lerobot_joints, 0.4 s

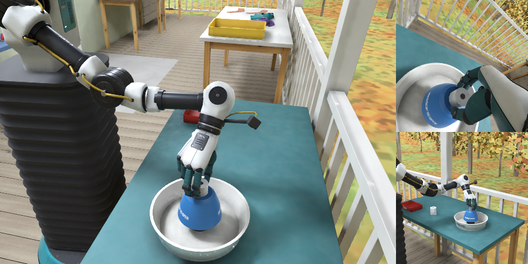R joints 49 9 45 -30 -105 104, 540 -422 140, 0 0 -100, -45 -89 0, 42, tips 15 18 124, 24 75 126, 7 76 126, -10 40 66, -21 39 59. Torso joints 413. Base. Camera 564 -977 642, -5 85 -53, 100 8 2
{"j1.pos": 49.1, "j2.pos": 8.9, "j3.pos": 44.5, "j4.pos": -30.0, "j5.pos": -104.9, "j6.pos": 104.5, "grip.pos": 44, "thumb_x.pos": 15.5, "thumb_y.pos": 18.5, "thumb_z.pos": 124.4, "index_x.pos": 23.9, "index_y.pos": 75.2, "index_z.pos": 125.7, "middle_x.pos": 6.8, "middle_y.pos": 75.6, "middle_z.pos": 125.6, "ring_x.pos": -9.6, "ring_y.pos": 40.2, "ring_z.pos": 65.7, "little_x.pos": -21.2, "little_y.pos": 39.2, "little_z.pos": 59.3, "t1.pos": 413.0, "forward.pos": 0.0, "left.pos": 0.0, "turn_left.pos": 0.0}

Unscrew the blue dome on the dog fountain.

{"j1.pos": 49.1, "j2.pos": 8.9, "j3.pos": 44.5, "j4.pos": -30.0, "j5.pos": -104.6, "j6.pos": 104.0, "grip.pos": 32, "thumb_x.pos": 15.0, "thumb_y.pos": 22.5, "thumb_z.pos": 124.4, "index_x.pos": 23.9, "index_y.pos": 69.2, "index_z.pos": 125.7, "middle_x.pos": 6.8, "middle_y.pos": 69.6, "middle_z.pos": 125.6, "ring_x.pos": -9.6, "ring_y.pos": 40.2, "ring_z.pos": 65.7, "little_x.pos": -21.0, "little_y.pos": 39.2, "little_z.pos": 59.5, "t1.pos": 413.0, "forward.pos": 0.0, "left.pos": 0.0, "turn_left.pos": 0.0}
